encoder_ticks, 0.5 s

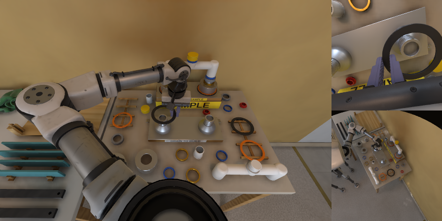R joints -62 101 90 119 -100 -85 -60, 661 16 931, 0 1 -100, -5 100 1, 14. Torso joints 631. Base. Camera 248 9 1420, 66 8 -75, 11 -99 0
1341,3202,3070,3406,909,1081,1369,14,631,0,0,2048

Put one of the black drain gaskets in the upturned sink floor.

1341,3165,3138,3424,983,1126,1353,9,632,0,0,2048
